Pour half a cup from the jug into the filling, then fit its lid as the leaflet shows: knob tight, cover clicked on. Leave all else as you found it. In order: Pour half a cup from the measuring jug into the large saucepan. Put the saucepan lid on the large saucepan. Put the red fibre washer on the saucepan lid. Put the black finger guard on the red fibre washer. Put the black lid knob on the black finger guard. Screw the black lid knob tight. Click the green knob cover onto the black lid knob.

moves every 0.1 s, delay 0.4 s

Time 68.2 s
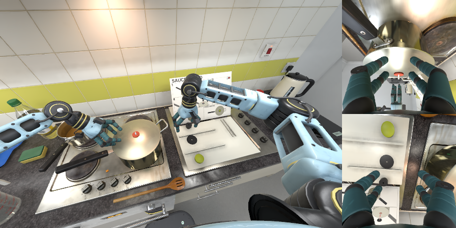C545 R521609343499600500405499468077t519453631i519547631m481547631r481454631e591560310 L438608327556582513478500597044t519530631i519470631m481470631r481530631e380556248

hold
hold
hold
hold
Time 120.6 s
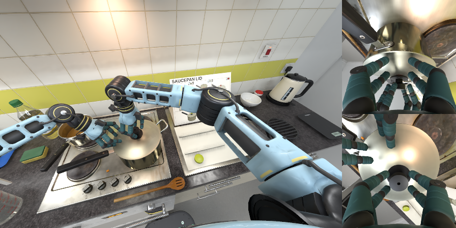C545 R459604333501600500523500597038t519473631i519527631m481527631r481473631e533553316 L437612327555582513477500597037t518526630i519472630m481472631r481528631e381557250

R500501500500426500500
R500501500500446500500
hold
hold
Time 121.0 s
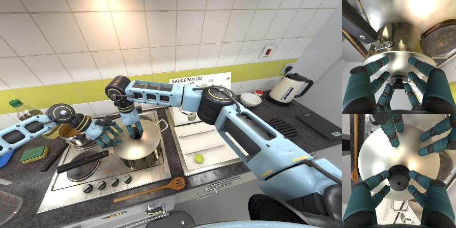C545 R459604333500600500440500580038t519473631i519527631m481527631r481473631e534553316 L437612327555582513477500597037t518526630i519472630m481472631r481528631e381557250

hold
R500500501500499500500
hold
hold
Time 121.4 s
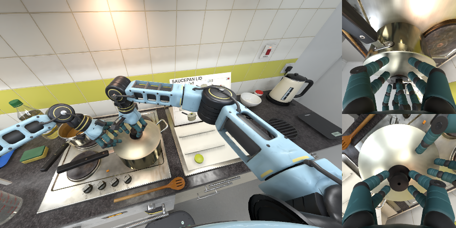C545 R459604333500600500406500534038t519473631i519527631m481527631r481473631e534552316 L437612327555582513477500597037t518526630i519472630m481472631r481528631e381557250

R501500500
hold
hold
hold
hold
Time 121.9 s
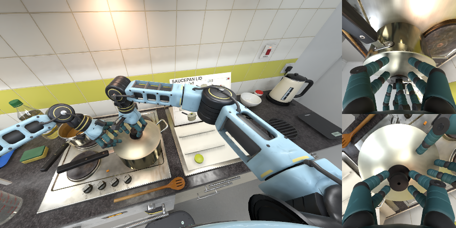C545 R459604333500600500405500533038t519473631i519527631m481527631r481473631e534552316 L437612327555582513477500597037t518526630i519472630m481472631r481528631e381557250

hold
R500501502
hold
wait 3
R501501500500501500500t500505500i500495500m500495500r500505500
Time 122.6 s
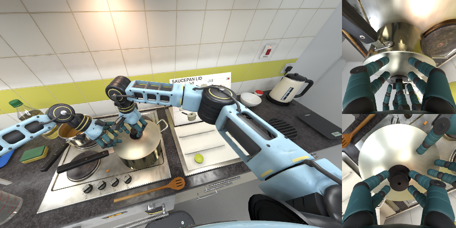C545 R459604333500600500406500533038t519473631i519527631m481527631r481473631e534552317 L437612327555582513477500597037t518526630i519472630m481472631r481528631e381557250

R501501500500502500500
R501501500500504500500t500505500i500495500m500495500r500505500
R500500501500506500500t500505500i500495500m500495500r500505500
R500500501500515500500t500505500i500495500m500495500r500505500
R500500501500525500500t500505500i500495500m500495500r500505500e499505499
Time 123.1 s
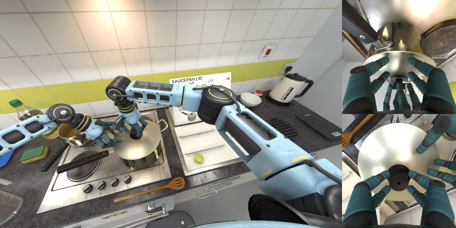C545 R459604333500600500406500533034t519475631i519525631m481525631r481475631e534552316 L437612327555582513477500597037t518526630i519472630m481472631r481528631e381557250

R500500501500544500500t500500499i500500499m500495500r500505500 Le501505501
R500500501499559500500i500501500m500495500r500505500
R500501501500571500500t500506498i500492498m500494498r500506498
R500500500500575500500t500517494i500477491m500481491r500520491
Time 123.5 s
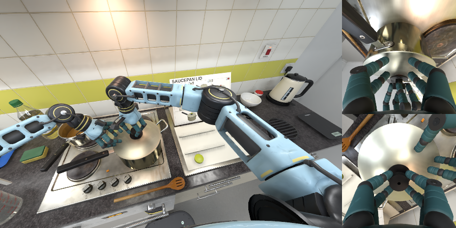C545 R459604333500600500409500543024t519480631i519520631m481519631r481480631e534552316 L437612327555582513477500597037t518526630i519472630m481472631r481528631e381557250

R500500500500577500500t500526489i500465482m500469482r500532482
R500500500500577500500t500528486i500463478m500467479r500535478
R500500501500577500500t499526487i500463478m500468480
R500500501500577500500
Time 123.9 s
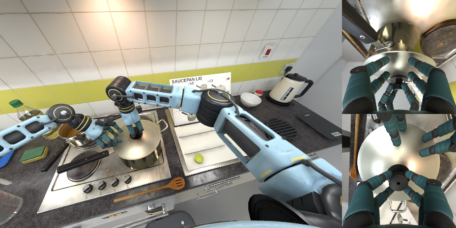C545 R459605333500600500453500588023t519480631i519519631m481516631r481484631e533555316 L437612327555582513477500597037t518526630i519473630m481472631r481528631e380558250

R500499501500578500500t499525488m500469481r500532480
R500499501500578500500
R500499502500578500500 L501509500
R500499502500577500500
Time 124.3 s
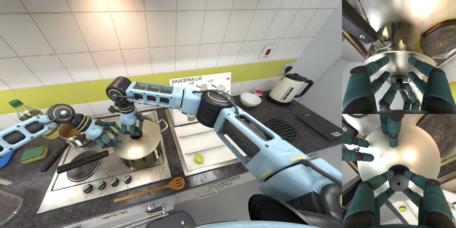C545 R459605333500600500536500593018t520483630i519518631m481513629r481487630e533556316 L437612327555582513477500597037t518526630i519473630m481472631r481528631e380558249

R500499502500577500500
R501500502500577500500
R501499502500578500500
R501499502500578500500
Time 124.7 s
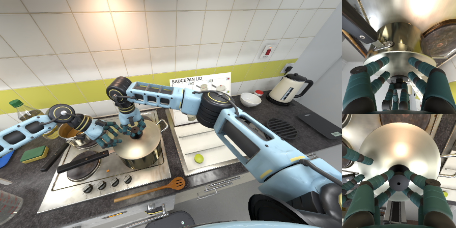C545 R459605333500600500595500532018t520483630i519518631m481512629r481487630e534556316 L438612328555582513477500597037t518526630i519473630m481472631r481528631e381558250

R502499502500578500500
R502499502500578500500
R502499502500578500500
R502500501500578500500 L502508500
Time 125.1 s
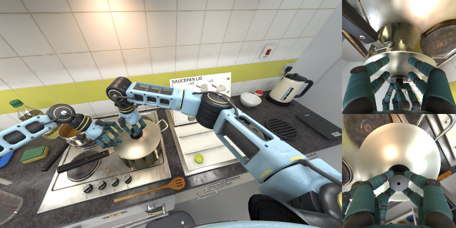C545 R459605333500600500586501450018t520483630i519517631m481513629r481487630e534557316 L438612328555582513477500597038t518526630i519473630m481472631r481528631e381558250

R503500501500579500500
R502499501500579500500
R502499502500579501500i501463477m501470481r501528481
R501499502500577501500t498524488i501463477m501470481r501526482
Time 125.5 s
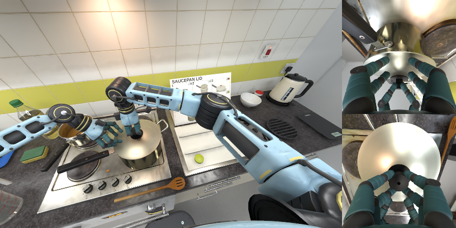C545 R459605333500600500518500402017t520484630i519517631m481512629r481489630e533558316 L438612327555582513478500597038t517527630i519473629m481472631r481528631e381558250

R501499502500564501500 L502508499
R501500500500498500500i501463477m501475484r501523485
Ri501463477m501476485r501522485
L503508498
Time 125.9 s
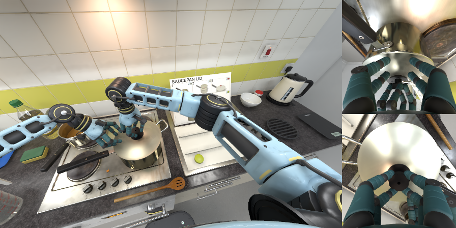C545 R459605333500600500438500422018t520483630i519518631m481512629r481492629e533559316 L438612328555582513478500598037t517529630i519475629m481472631r481528631e381558249

Ri501461477m501479487r501524485
Rt496523489i501461477m501480488r501524485
Rt497522489i501464479m501482489r501522486
Rt498510497i501482494m501491496r501510495
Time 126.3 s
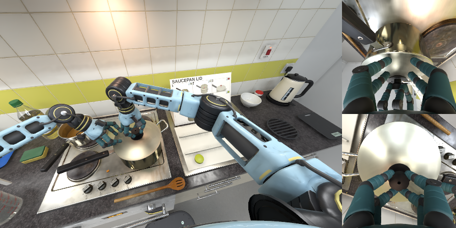C545 R459605332501600499429500430019t522484630i519519631m481506627r481492628e533559315 L438612328555582513478499598037t517530631i519478629m481472631r481528631e381558249

Rt500499500i500501500m500501500r500499500
Rt500497500i500502500m500503500r500497500
Rt499496500i500504500m500504500r500496500
Rt498486500i500512499m500519501r500482501
Rt498472500i500526499m500538502r500464501
Rt497476501i500525499m500545501r500471502
R501499499t498488501i500511500m500526501r500482501
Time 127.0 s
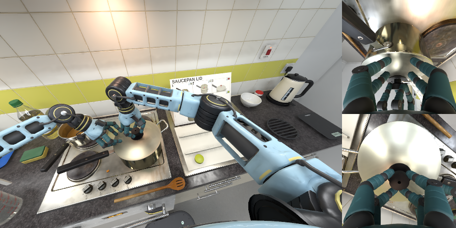C545 R459605333501600500430500428023t523483630i519522631m481508628r481490629e533559315 L438612327555582513478499597037t517530631i519477629m481472631r481528631e381558249

Ri500501500m500506500r500494500
Rt499501500i500496500m500496501
hold
L503509498
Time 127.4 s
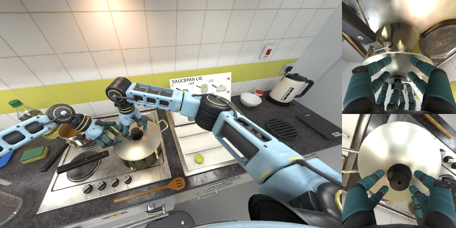C545 R459605332500600500431500427068t521458631i519543631m481538631r481463631e533559315 L437612327555582513478499597037t517530631i519477629m481472631r481528631e381558249

R501499500
hold
R503491500
R506481499
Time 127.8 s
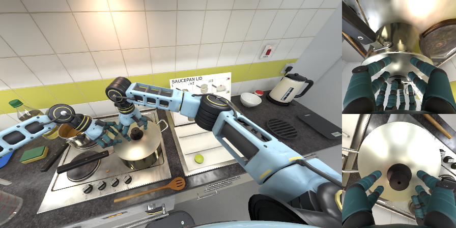C545 R459605332500600500432500427071t519457631i519543631m481544631r481457631e533559315 L437612328555582513478499597037t517530631i519478629m481472631r481528631e381558249

R522478496500504500500
R543483492500508500500e544495512
R564492488500512500500e565497514
R577499486500515500500
R583503484499516500500
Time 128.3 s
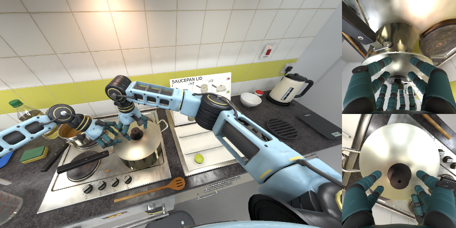C545 R460603332500600500431500427070t519457631i519543631m481543631r481457631e534558316 L438612328555582513478499597037t517530631i519478629m481472631r481528631e381558249

R584504483499516499500
R584505483499516499500
R583506482499516499500 L502508499
R582513483499516499500
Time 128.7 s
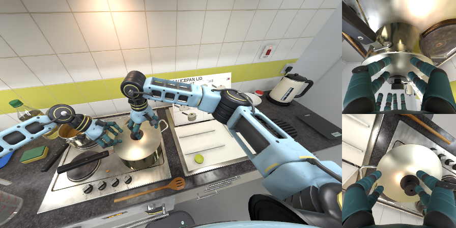C545 R476598329499600502424501435070t519457631i519543631m481543631r481457631e551557320 L438612328555582513478499597037t517530631i519478629m481472631r481528631e381558249

R579522484498516499500
R571536485498514499500
R562550487499512499500
R550560489499510498500 L502509498
